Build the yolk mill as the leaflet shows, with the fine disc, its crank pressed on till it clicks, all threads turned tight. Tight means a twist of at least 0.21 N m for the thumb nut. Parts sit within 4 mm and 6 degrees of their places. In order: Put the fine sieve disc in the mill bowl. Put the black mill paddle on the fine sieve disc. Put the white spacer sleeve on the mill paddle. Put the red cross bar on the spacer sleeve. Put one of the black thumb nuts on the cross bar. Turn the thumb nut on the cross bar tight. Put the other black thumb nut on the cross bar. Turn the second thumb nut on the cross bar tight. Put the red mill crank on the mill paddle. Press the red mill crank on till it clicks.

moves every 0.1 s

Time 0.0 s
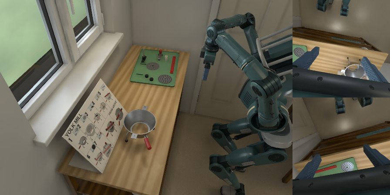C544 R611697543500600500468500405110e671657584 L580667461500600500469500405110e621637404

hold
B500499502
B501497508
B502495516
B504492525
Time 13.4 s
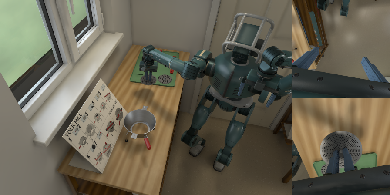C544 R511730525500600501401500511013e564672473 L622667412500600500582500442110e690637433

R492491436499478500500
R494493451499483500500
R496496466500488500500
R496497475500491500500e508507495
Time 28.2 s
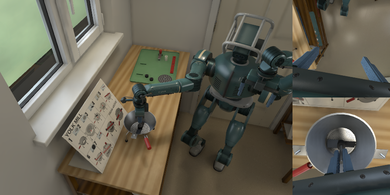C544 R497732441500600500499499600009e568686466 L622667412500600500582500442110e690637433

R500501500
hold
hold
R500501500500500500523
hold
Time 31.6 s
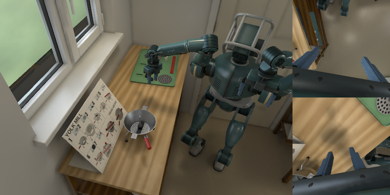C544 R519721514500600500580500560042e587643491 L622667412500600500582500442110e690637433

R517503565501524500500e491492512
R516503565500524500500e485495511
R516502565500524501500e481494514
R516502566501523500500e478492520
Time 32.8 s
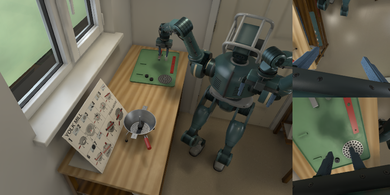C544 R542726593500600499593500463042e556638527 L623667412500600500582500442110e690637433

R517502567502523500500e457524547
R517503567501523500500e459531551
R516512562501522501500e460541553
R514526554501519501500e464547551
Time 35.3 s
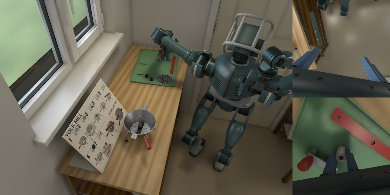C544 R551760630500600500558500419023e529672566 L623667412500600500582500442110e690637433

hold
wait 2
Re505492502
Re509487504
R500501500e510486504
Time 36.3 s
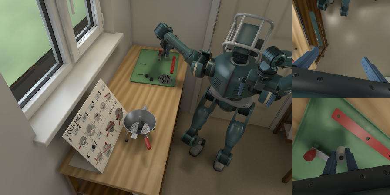C544 R550750628500600500560500420023e533663564 L622667412500600500582500442110e690637433

R487454466500487500500
R482466451500481500500
R478479441500478499500
R477487436500476499500e515482437
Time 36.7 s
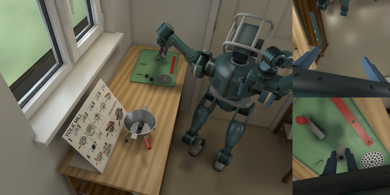C544 R542736608500600501579501439023e536653541 L622667412500600500582500442110e690637433

R476492435499476499500e519486438
R476492435499475500500e523490439
R476491435499475500500e526495441
R476491434499475500500e530498444
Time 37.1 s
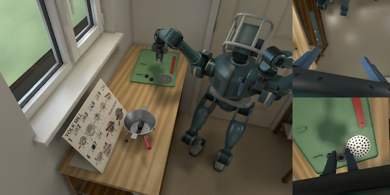C544 R532732582500600501595501470023e545648515 L622667412500600500582500442110e690637433

R476491435499476499500e532502449
R476491435499476499500e534504454
R475491434499476500500e535506459
R476491434499476500500e534507464
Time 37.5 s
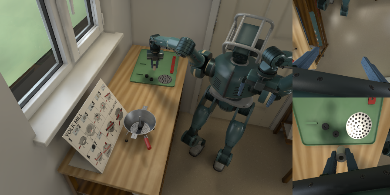C544 R522729555500600501600500504023e558650495 L622667412500600500582500442110e690637433

R477491433499475500500e533507470
R478491433499475500500e530507475
R478490433499475500500e527508480
R479490433499476500500e522508484
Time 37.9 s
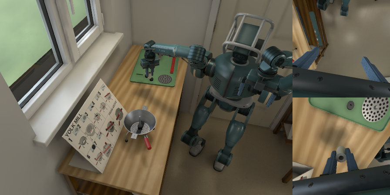C544 R513724528500600501592499539023e570654483 L623667412500600500582500442110e690637433

R480490432499476500500e519507487
R482491432499476500500e514506490
R484491431499476500500e510504494
R485490431499476500500e506498500
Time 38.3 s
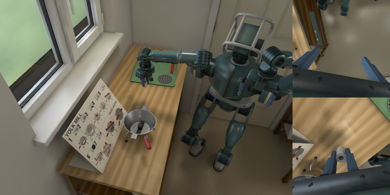C544 R505721501500600502574498568023e577657479 L622667412500600500582500442110e690637433

R486489430498475500500e502498501
R488490430498475500500e497503498
R491491430499476500500e494508496
R493490430499476500500
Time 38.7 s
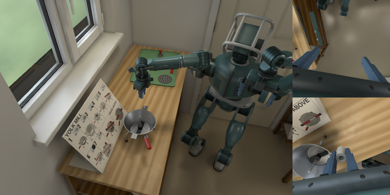C544 R501717476500600502550498587023e576659478 L622667412500600500582500442110e690637433

R494489431498477500500
R494490433498477500500
R495493441498480500500
R495496451499484500500
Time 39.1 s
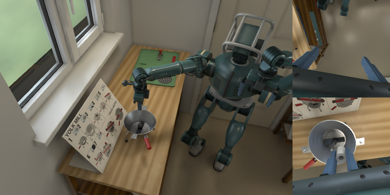C544 R498713447500600501517499599023e569665476 L622667412500600500582500442110e690637433

R497503469499490500500
R498509486499495500500
R499507496
hold
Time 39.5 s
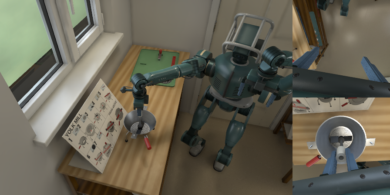C544 R498716441500600501510499599023e564669475 L622667412500600500582500442110e690637433

hold
hold
R499504501
R500508501
R500510501
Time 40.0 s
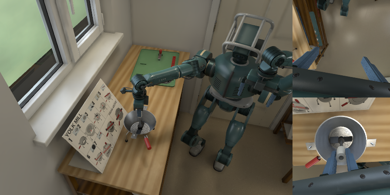C544 R497718441499600501510499599023e564669475 L622667412500600500582500442110e690637433

R500510500
R500513501
R500518500
R500523500
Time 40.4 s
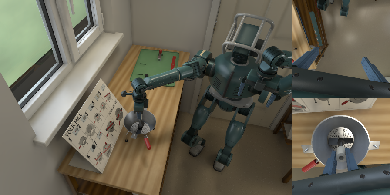C544 R497724441500600501511499599023e566671474 L622667412500600500582500442110e690637433

R500526500
R500528501
R500527500
R500523500
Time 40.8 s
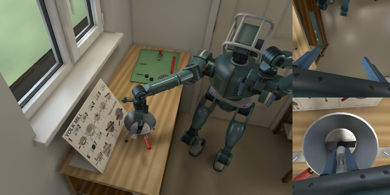C544 R497735441500600501511499599023e566675471 L622667412500600500582500442110e690637433

R500515500
R501508500
hold
hold
R500502500500500499500
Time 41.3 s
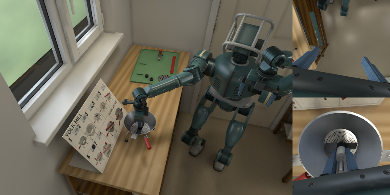C544 R497738441499600501510500599023e567676470 L623667412500600500582500442110e690637433

hold
R500502500500500499519
hold
R500501500500500500500
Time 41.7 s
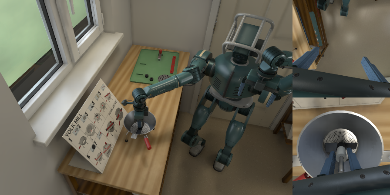C544 R497739441500600501510499599035e566676470 L622667412500600500582500442110e690637433

hold
hold
Re498495503
Re496491505
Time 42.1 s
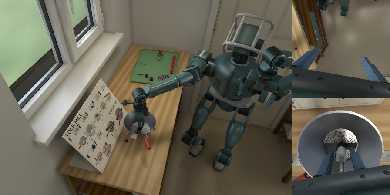C544 R497738441500600500510500599042e566676471 L622667412500600500582500442110e690637433

Re495490506
R500493500
R500485500
R500469501
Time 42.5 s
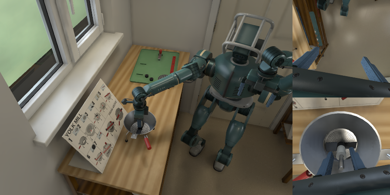C544 R498735441500600500510500599042e565672473 L622667412500600500582500442110e690637433

R501453504500501500500
R507456520500506500500
R515473541500511500500e529470509
R520490557500515500500e536466512
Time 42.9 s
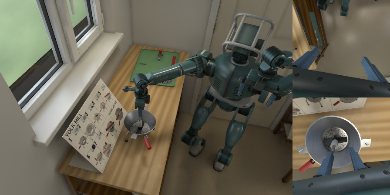C544 R501720450500600500518500598042e571663476 L622667412500600500582500442110e690637433

R522499563500517500500e531463521
R522504564501518500500e526464526
R522505564501518500500e523470525
R523504563501517500500e521474525
